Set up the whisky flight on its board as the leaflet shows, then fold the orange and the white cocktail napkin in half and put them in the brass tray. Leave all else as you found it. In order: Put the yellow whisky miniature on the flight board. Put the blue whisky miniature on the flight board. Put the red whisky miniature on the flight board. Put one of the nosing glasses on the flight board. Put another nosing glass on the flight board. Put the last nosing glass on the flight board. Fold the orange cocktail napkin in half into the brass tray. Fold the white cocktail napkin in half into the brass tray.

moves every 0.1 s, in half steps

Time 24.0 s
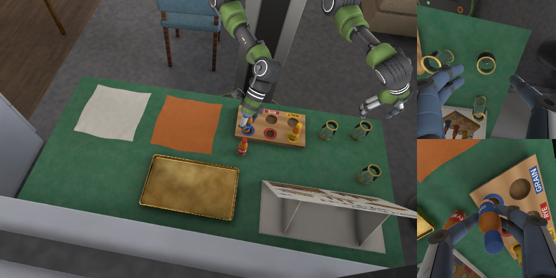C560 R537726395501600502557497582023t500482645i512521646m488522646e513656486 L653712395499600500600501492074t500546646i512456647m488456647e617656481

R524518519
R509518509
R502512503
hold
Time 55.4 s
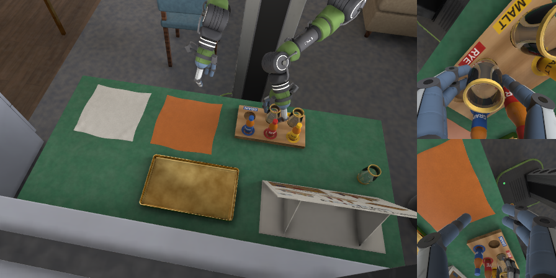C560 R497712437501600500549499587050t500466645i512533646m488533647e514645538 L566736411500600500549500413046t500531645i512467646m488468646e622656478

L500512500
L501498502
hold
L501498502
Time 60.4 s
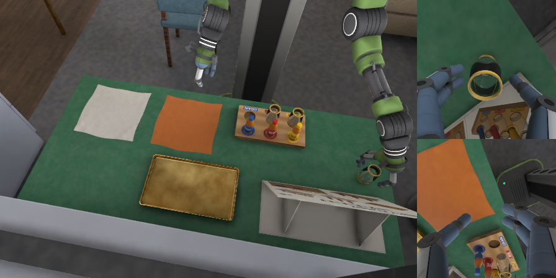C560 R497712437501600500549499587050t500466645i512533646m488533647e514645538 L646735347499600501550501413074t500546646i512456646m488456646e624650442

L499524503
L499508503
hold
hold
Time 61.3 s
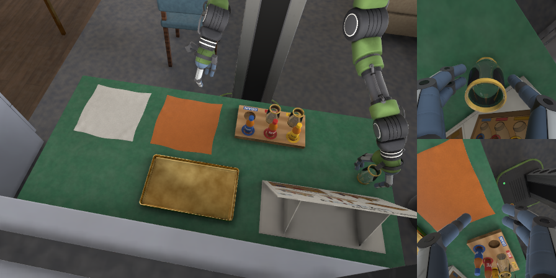C560 R497712437501600500549499587050t500466645i512533646m488533647e514645538 L646738347499600500550501413065t500543645i512460647m488460647e624650441

Lt500495500i500505500m500505500
Lt500495500i500505500m500505500
Lt500495500i500505500m500505500
Lt500495500i500505500m500505500
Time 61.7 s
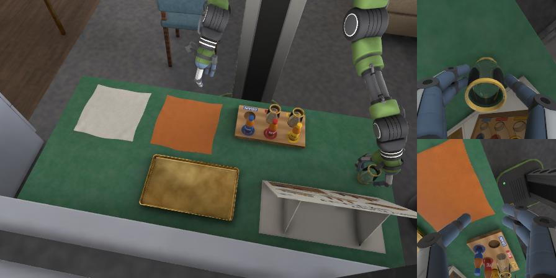C560 R497712437501600500549499587050t500466645i512533646m488533647e514645538 L646738347499600500550501413054t500537646i512466647m488466647e624650441

Lt500495500i500505500m500505500
Lt500495500i500505500m500505500
Lt500500499i500500499m500505500
Lt500499500i500501500m500501500
Lt500493499i500505499m500504499
Lt500485497i500510498m500508498
Lt500481495i500514497m500512497
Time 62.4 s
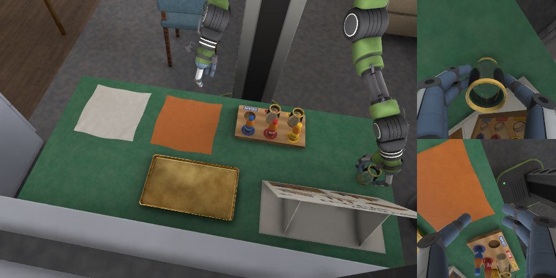C560 R497712437501600500549499587050t500466645i512533646m488533647e514645538 L646738347499600500550501413047t500533645i512468647m488470647e624650441

Lt500483496m500513497
L500494500i500515497m500514497
L499476503
L496458505
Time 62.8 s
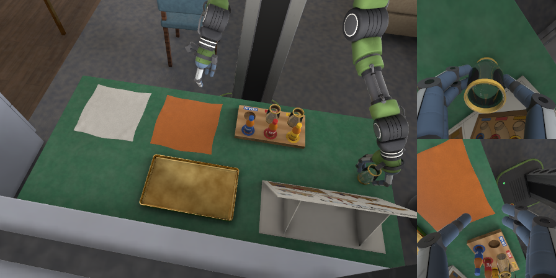C560 R497712437501600500549499587050t500466645i512533646m488533647e514645538 L646737347499600500550501413046t500532645i512468646m488470647e624650441

L479438516
L457428529
L430426546500498500500
L410432557
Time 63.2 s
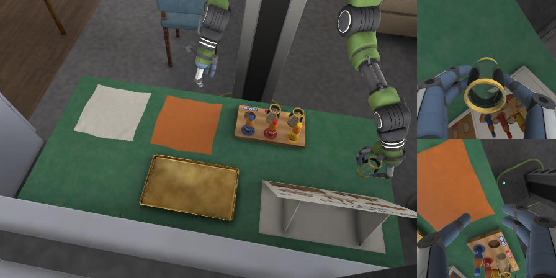C560 R497712437501600500549499587050t500466645i512533646m488533647e514645538 L642728349499600500550500414046t500532645i512468646m488470647e621653450

L401440565
L399446566500498500500
L397450566
L397450566503496501500
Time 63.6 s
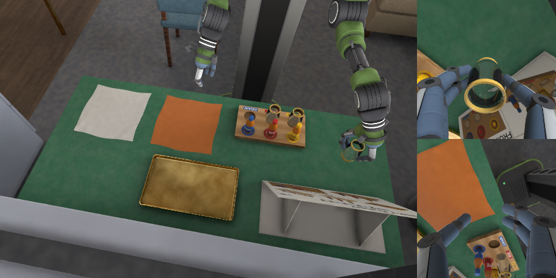C560 R497712437501600500549499587050t500466645i512533646m488533647e514645538 L625717360500600500551500414046t500532645i512468646m488470647e618656463

L396450567
L396452567501496502500
L396456567
L396458567500498500500
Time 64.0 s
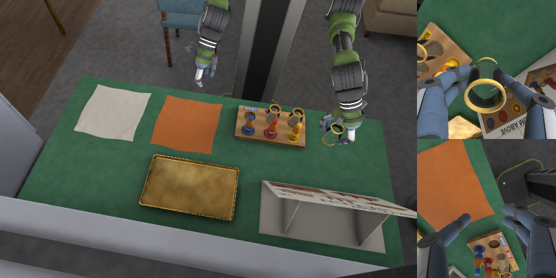C560 R497712437501600500549499587050t500466645i512533646m488533647e514645538 L605708373500600500553500415046t500532645i512468646m488470647e617656472

L395462570503498501500
L393468571
L391476572501496502500
L390482573
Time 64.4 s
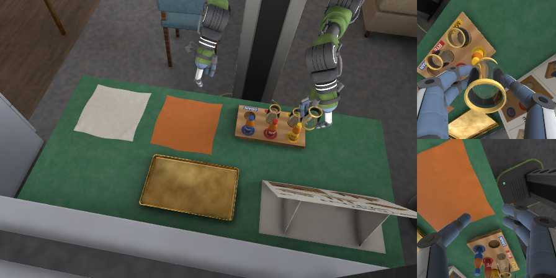C560 R497712437501600500549499587050t500466645i512533646m488533647e514645538 L589703384500600500554500416046t500532645i512468646m488470647e618656475

L389492571
L389502571503498501500
L390516570503498501500
L392530569503496501500
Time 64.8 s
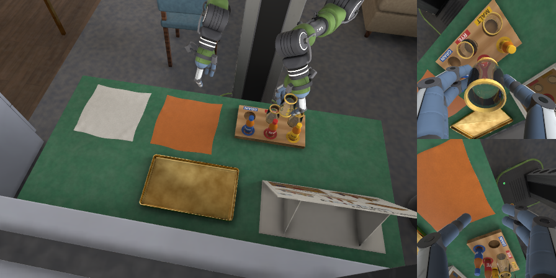C560 R497712437501600500549499587050t500466645i512533646m488533647e514645538 L567702398500600500556500417046t500532645i512468646m488470647e617656474

L398548568
L405562564
L420582558
L434592550
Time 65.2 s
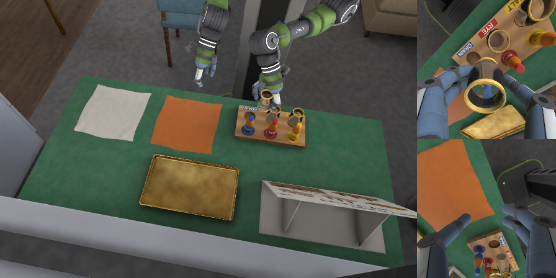C560 R497712437501600500549499587050t500466645i512533646m488533647e514645538 L550712409500600501557500418046t500532645i512468646m488470647e612656471

L455596539
L472586527
L488568516
L497548506
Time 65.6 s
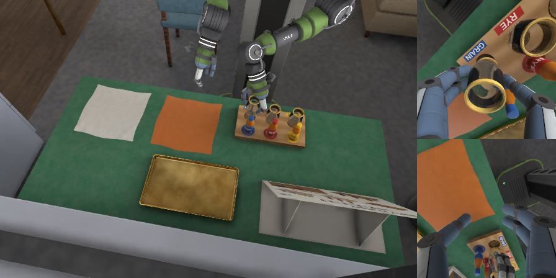C560 R496712437501600500549499587050t500466645i512533646m488533647e514645538 L544728415500600501557501418046t500532645i512468646m488470647e608656469

L499526503
hold
hold
hold
L503500501
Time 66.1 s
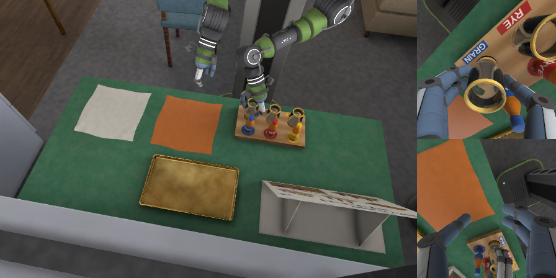C560 R497712437501600500549499587050t500466645i512533646m488533647e514645538 L543731415499600501557501418046t500532645i512468646m488470647e608656469

L501504502
L500508500
L500508500
L500510500
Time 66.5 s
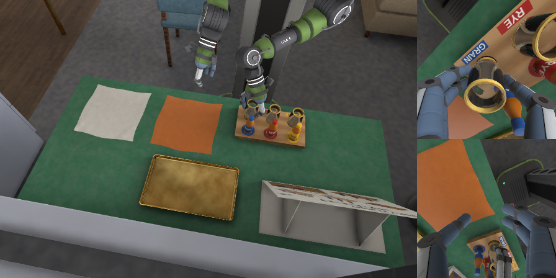C560 R497712437501600500549499587050t500466645i512533646m488533647e514645538 L543732415499600501557501418046t500532645i512468646m488470647e607656469

L501510502
L501512502
L501510502
L503512501
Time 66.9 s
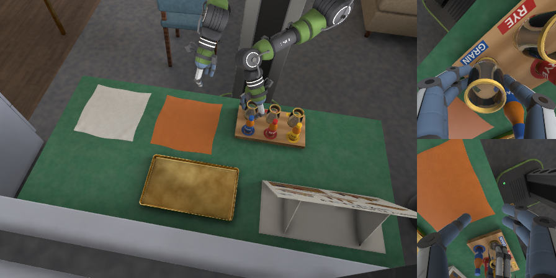C560 R497712437501600500549499587050t500466645i512533646m488533647e514645538 L543734415499600501557501418046t500532645i512468646m488470647e607655468

L503510501
L503510501
L501506502
hold
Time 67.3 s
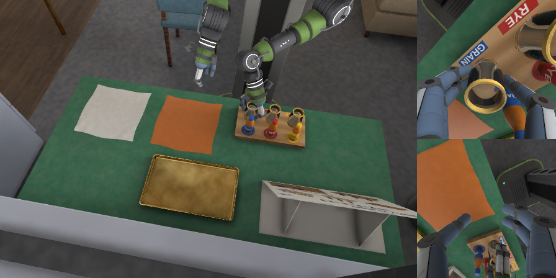C560 R497712437501600500549499587050t500466645i512533646m488533647e514645538 L543736415499600501557501418046t500532645i512468646m488470647e606655468

hold
L501498502
hold
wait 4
R511506491500494500500t500505500i500495500m500495500 L501500502t500489498i500510498m500510498
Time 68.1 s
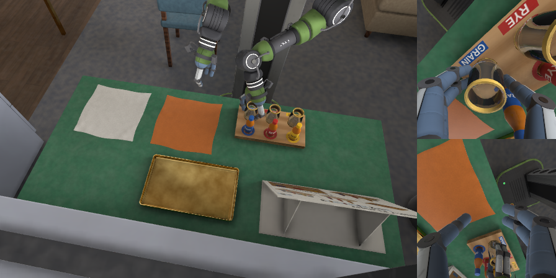C560 R497712437501600500549499587050t500466645i512533646m488533647e514645538 L543736415499600501557501418046t500532645i512468646m488470647e606655468

R522514478500488500500 Lt500497500i500503500m500503500
R538524461500478500500t500505500m500495500 Lt500501500i500499500m500499500
R548530450500472500500t500505500i500495500m500495500 Lt500502500i500498500m500498500
R550532449500470500500t500505500i500496500m500495500 Lt500503500i500496500m500496500
